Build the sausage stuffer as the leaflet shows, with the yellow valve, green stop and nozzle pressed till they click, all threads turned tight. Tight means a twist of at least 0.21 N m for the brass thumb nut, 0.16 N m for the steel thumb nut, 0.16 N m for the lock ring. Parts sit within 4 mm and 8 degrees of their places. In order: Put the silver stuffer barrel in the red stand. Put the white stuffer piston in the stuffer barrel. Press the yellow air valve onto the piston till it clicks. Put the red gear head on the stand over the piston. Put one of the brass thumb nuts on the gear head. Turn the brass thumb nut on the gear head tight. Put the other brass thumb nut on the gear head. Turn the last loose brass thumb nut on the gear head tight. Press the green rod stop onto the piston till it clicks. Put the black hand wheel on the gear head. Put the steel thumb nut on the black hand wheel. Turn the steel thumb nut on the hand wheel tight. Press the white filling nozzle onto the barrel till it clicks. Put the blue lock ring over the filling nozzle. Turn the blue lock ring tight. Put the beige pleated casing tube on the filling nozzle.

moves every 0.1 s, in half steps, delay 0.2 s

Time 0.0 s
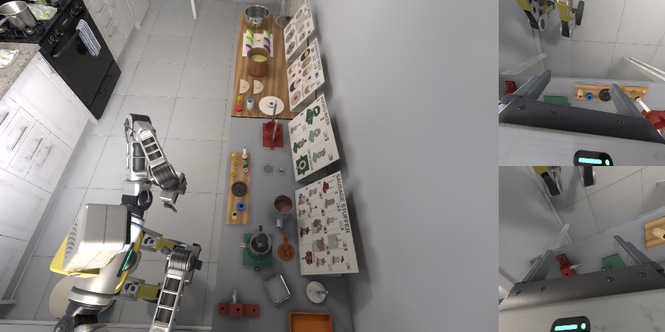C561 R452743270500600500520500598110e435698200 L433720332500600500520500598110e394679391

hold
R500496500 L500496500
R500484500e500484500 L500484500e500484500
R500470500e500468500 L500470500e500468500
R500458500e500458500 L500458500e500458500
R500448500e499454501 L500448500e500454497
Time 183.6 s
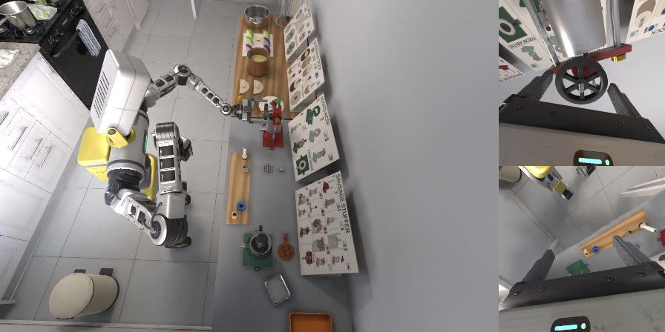C561 R438698357500600500537500593110e446662287 L528731461600501498502450587104e415704496

hold
L477500501
L455500499
L442508489506500508500
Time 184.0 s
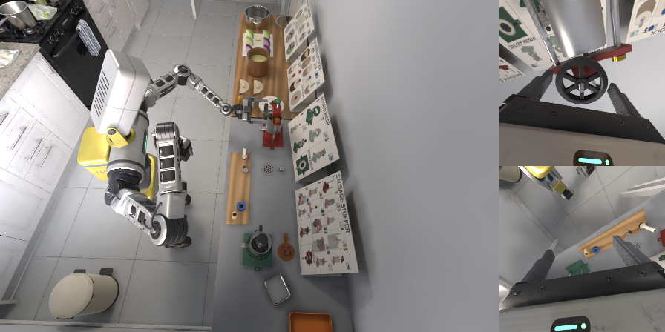C561 R438698357500600500537500593110e446662287 L528732461600501498502450587104e414704496

L441516469512500519500
L443526441518502533500e497462506
L445538421523504546500e525448491
Re500502500 L446542414526508554500e540438478
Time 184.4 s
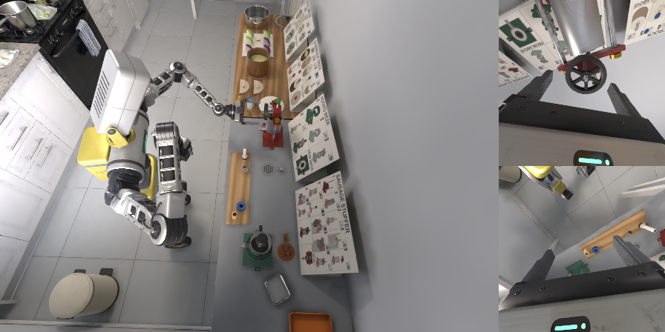C561 R438698357500600500537500593110e446662287 L517733458600508498506447584104e409702500

L447544417530512559460
L448542421529516560460
L451542424526518560460
L457540423524520559477
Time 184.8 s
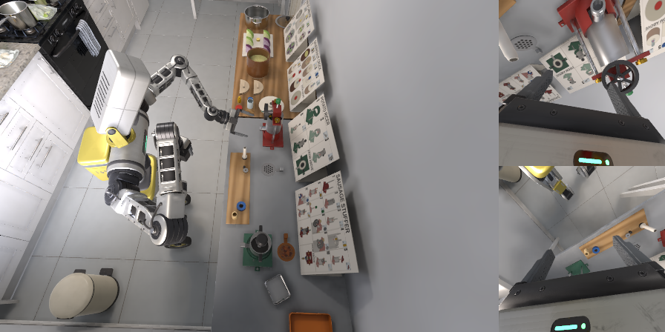C561 R438698357500600500537500593110e446662287 L503743439587550498537439570080e419687493

L461542425523520560500
L471546423519522559500
L483548421516524559500
L502552422512526558500
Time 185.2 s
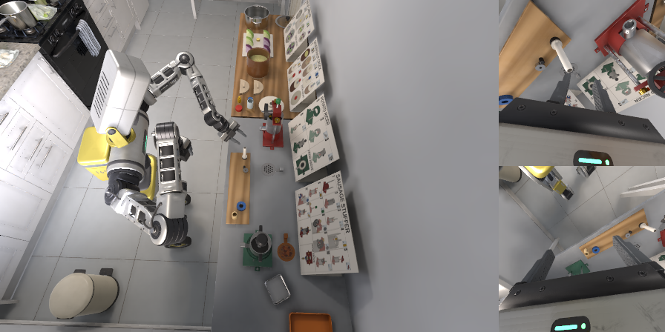C561 R438698357500600500537500593110e446662287 L495751424561579499567449554042e429677482

L519552427509526555500
L529550437506524547500
L534546447503520538500
L529546461501514528500
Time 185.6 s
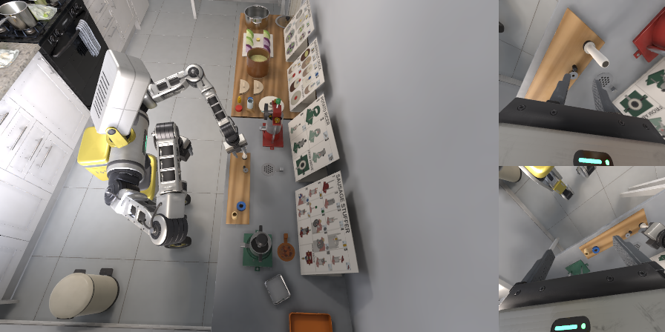C561 R438698357500600500537500593110e446662287 L496763406518598500593483533042e445684456

L518546478500508514500
L508536494500504506500
L504516501
hold
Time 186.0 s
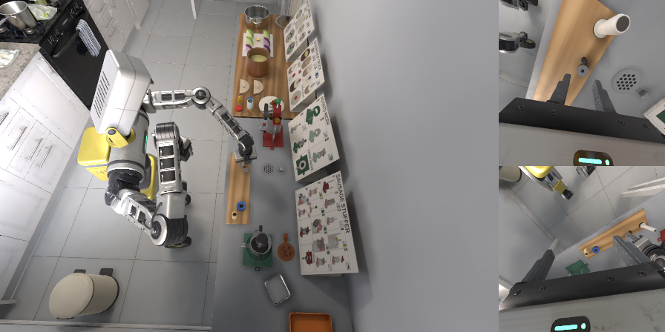C561 R438698357500600500537500593110e446662287 L500772399500600500597500524042e448695444

hold
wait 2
L500500500
L500504500
L501516501
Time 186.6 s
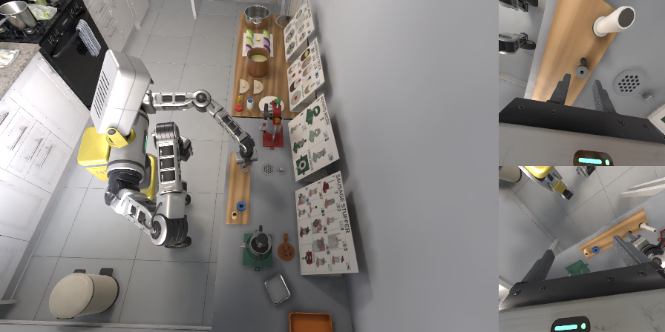C561 R438698357500600500537500593110e446662287 L501774399500600500597500523042e448696442

L500532503e501510490
L499542501e501516487
L500542500e498524490
L500540500
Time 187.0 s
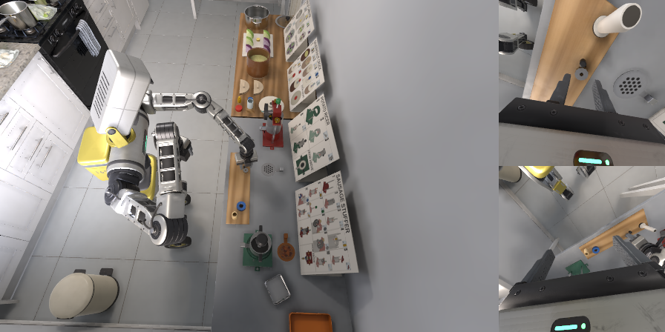C561 R438698357500600500537500593110e446662287 L501778399500600500597500523042e448698441

L500532500
L500518500
L500506500
hold
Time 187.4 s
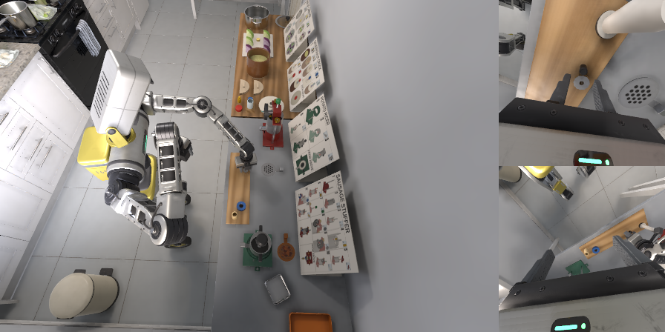C561 R438698357500600500537500593110e446662287 L501787399500600500597500523042e448704439

hold
L500500500500500500460
L500500500500500500460
L500500500500500500460
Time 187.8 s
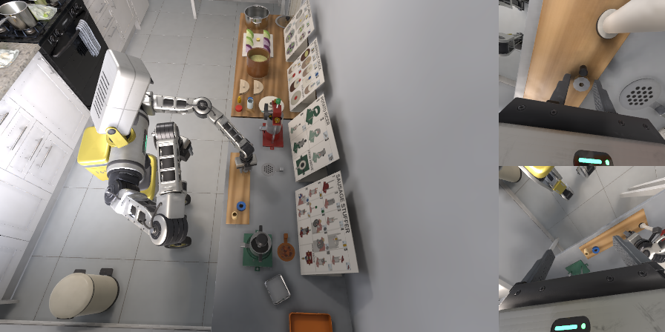C561 R438698357500600500537500593110e446662287 L501787399500600500597500523042e448704439

hold
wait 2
L500474500
L499446501500498497500
L492426512500494486500
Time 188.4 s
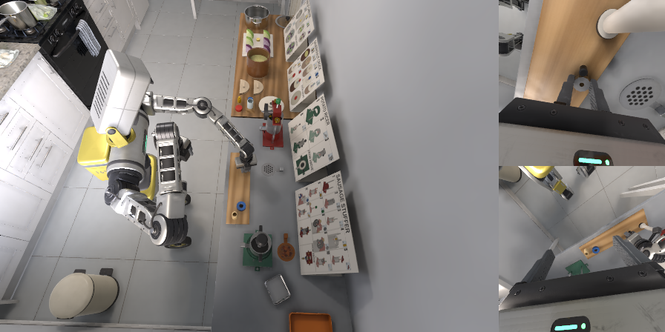C561 R438698357500600500537500593110e446662287 L501787399500600500597500523028e448704439

L482420519499488477500
L475416526496484469500e477404577
L471416531495480462500e467402573
L467414535493478455500
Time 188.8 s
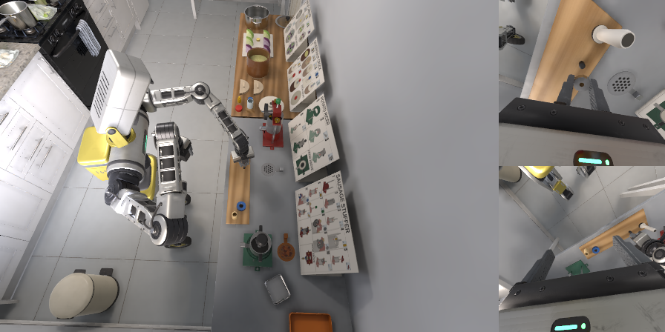C561 R438698357500600500537500593110e446662287 L499770402513599500595488530028e447691450

L469414542490476449500
L475416550486474445500
L488424560481476444500
L502434571478478444500
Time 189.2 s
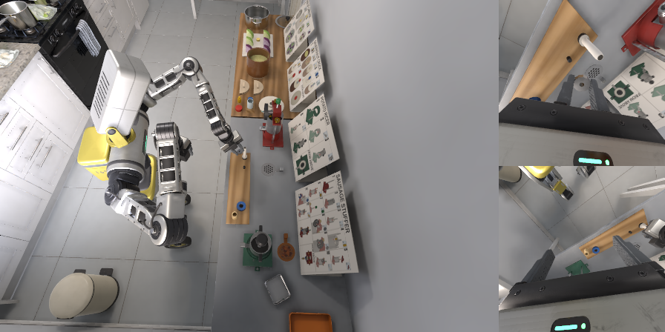C561 R438698357500600500537500593110e446662287 L492751411548588499578458546028e438671466

L517446582477478443500
L527458588476480444500
L538470594474484443500
L545476598473488441500e433584563
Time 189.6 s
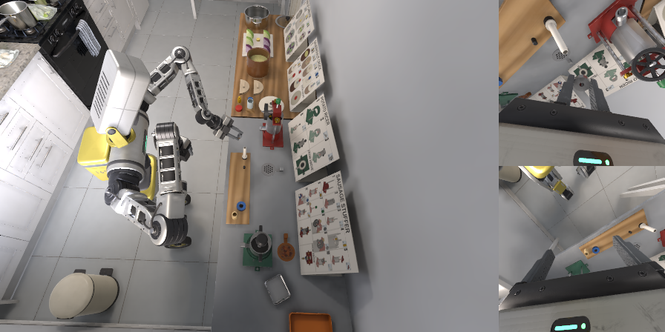C561 R438698357500600500537500593110e446662287 L494737429583556498542440568028e420676490

L548482606473490441500e432580552
L548486606474494446500e449570534
L547490593480496457500
L545494569486498471500
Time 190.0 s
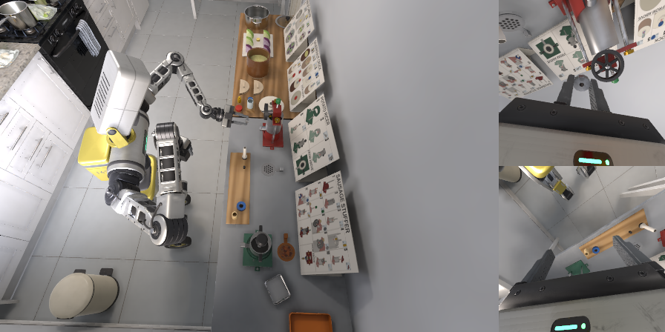C561 R438698357500600500537500593110e446663287 L503733449598520498514443581028e409689500

L545498540491500483500
L541496514495500490500
L523498502
L507500498500500500500
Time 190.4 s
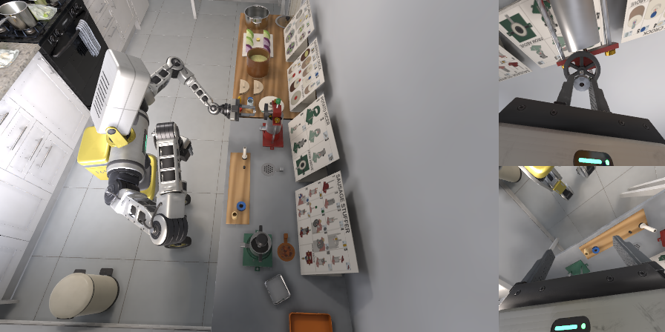C561 R438698357500600500537500593110e446662287 L514732462600500497502450587028e407698501

hold
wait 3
L506498500
L510500501
L511500500
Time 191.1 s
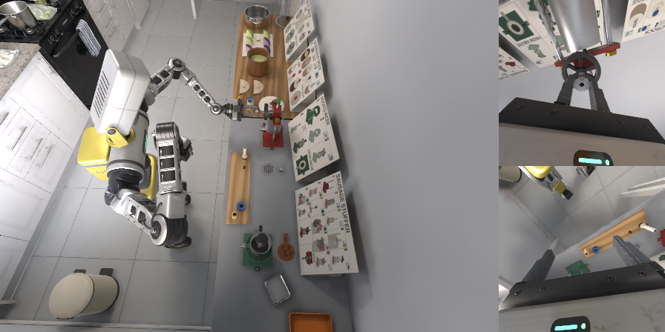C561 R438698357500600500537500593110e446662287 L515732462600500497502450587028e408698500

L511500497
L511500497
L511500500
L510500501
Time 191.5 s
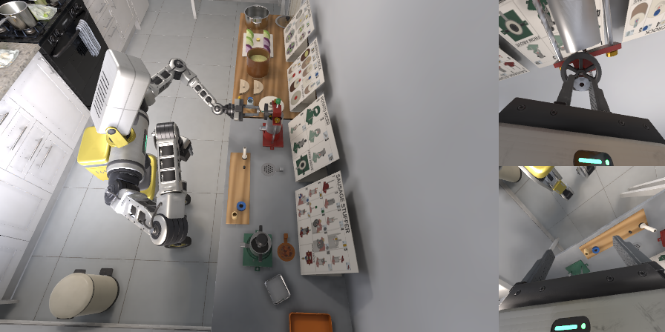C561 R438698357500600500537500593110e446662287 L517732461600500497502450587028e410699499

L511500500
L511498500e511494494
L513498501
L513500501
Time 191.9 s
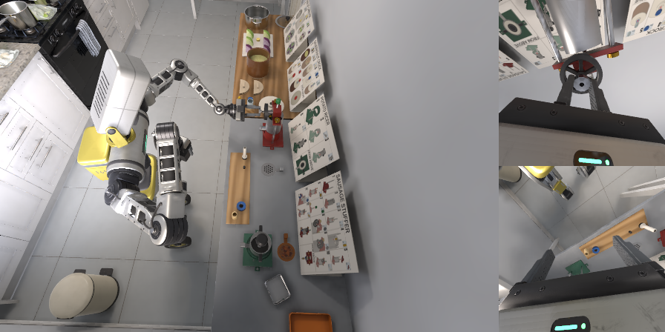C561 R438698357500600500537500593110e446662287 L520732461600500497503450587028e411699499

L510500501
L510500501
L507500501
hold
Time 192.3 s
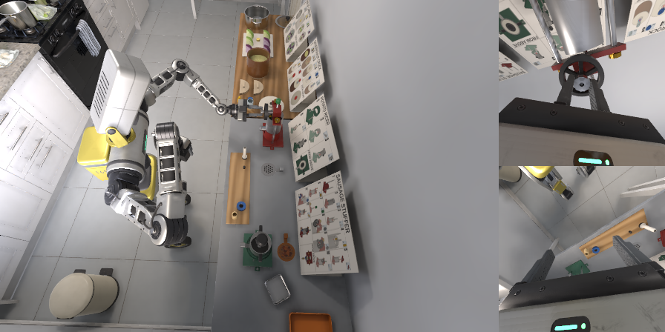C561 R438698357500600500537500593110e446662287 L522732461600500497502450587029e413698497

hold
hold
hold
L509500503528498499500
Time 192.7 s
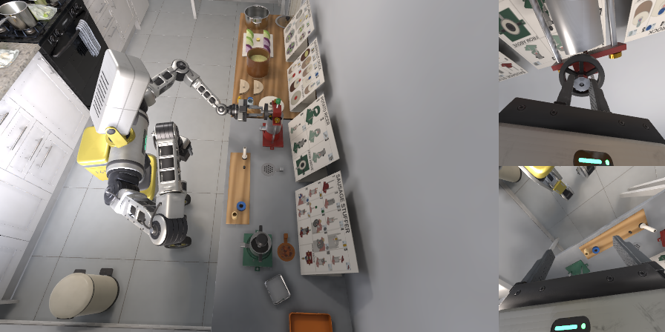C561 R438698357500600500537500593110e446662287 L522732461600500497503450587028e414699497

L509500503558498500500e511482494
L509500503583500499500e517470491
L509500503603500498500e515478492
L509500503612498498500e505496494
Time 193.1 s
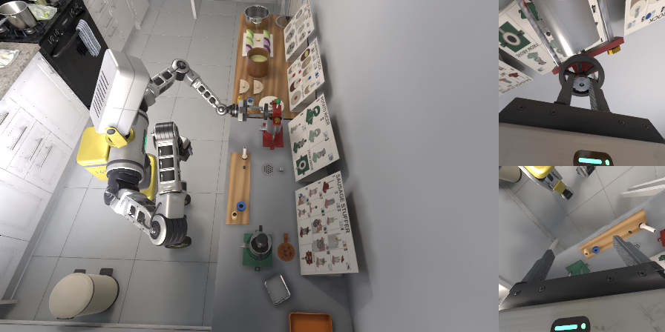C561 R438698357500600500537500593110e446662287 L522732461600500497502433574028e414697497

L509500503610498497500e506500497
L507500501610500497500e507498496
L507500501612500498500e506498497
L507500501612500498500e506502497
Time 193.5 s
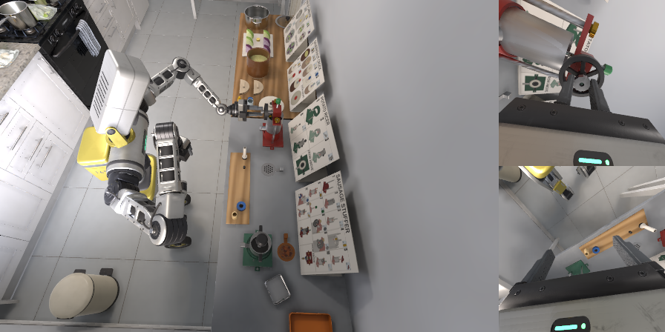C561 R438698357500600500537500593110e446662287 L522732461600500498500400495028e416694496

L507502501612500498500e506502497
L507502501612500498500e506502497
L507502501612500498500e504502498
L509502503612500495500e506502500
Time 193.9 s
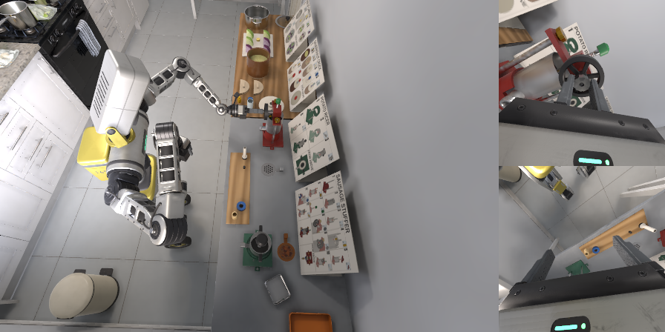C561 R438698357500600500537500593110e446662287 L522731461600501498499429430028e416694496

L509502503612500495500e504504498
L509502503612500498500e504500498
L509502503612498498500e503500500
L509502503612498498500e504500498
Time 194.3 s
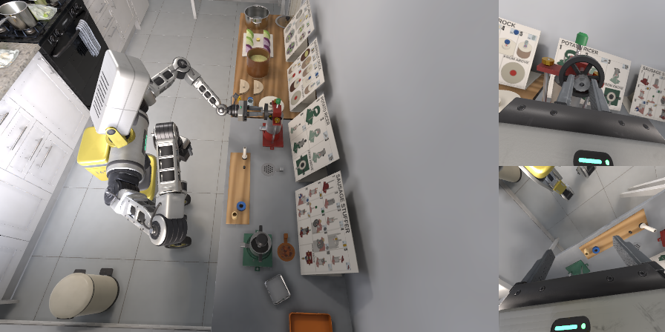C561 R438698357500600500537500593110e446662287 L523731461600499498498504400028e416694496

L509502503612500498500e503500500
L509502503612500498500e506500497
L509502503612498498500e503500500
L509502503612498498500e506498497
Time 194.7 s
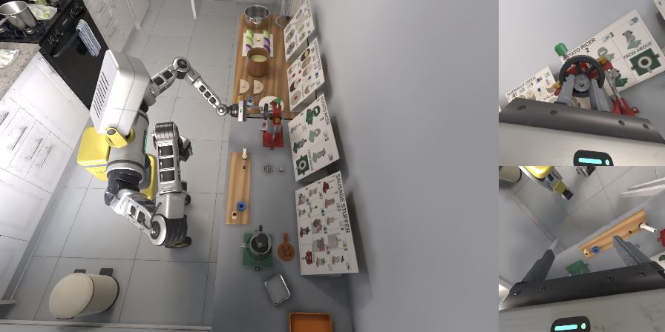C561 R438698357500600500537500593110e446662287 L523731461600499497499577436028e416694496

L509502503609498498500e512482490
L509502503593500497500e519472485
L509502503571500498500e514476488
L509500503542500499500
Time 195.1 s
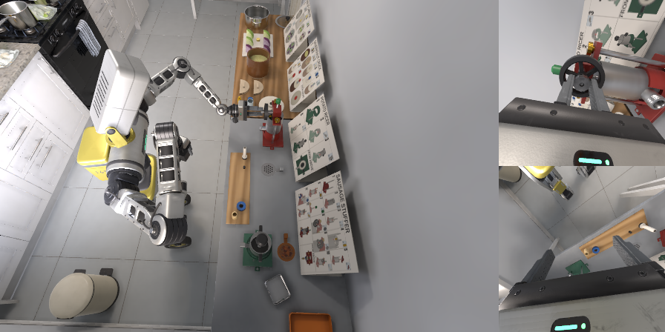C561 R438698357500600500537500593110e446662287 L523732461600500497500599512028e417692495

hold
hold
hold
hold
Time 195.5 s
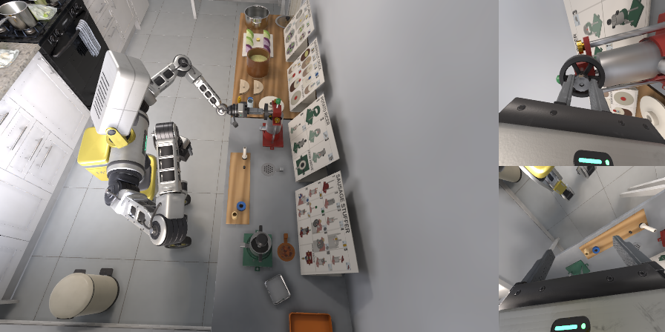C561 R438698357500600500537500593110e446663287 L523732461600500497501589545028e419689494

L504500504500500500510
L502500504494500500508
L499502501472500501500
L496502499443500502500
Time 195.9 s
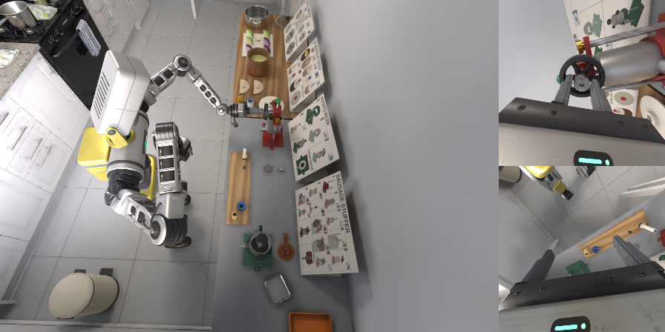C561 R438698357500600500537500593110e446663287 L523731461600500497501589545038e419689494

L499502499415500503500
L500500500397500502500
L500500500388500502500e487532507
L500500500387500501500
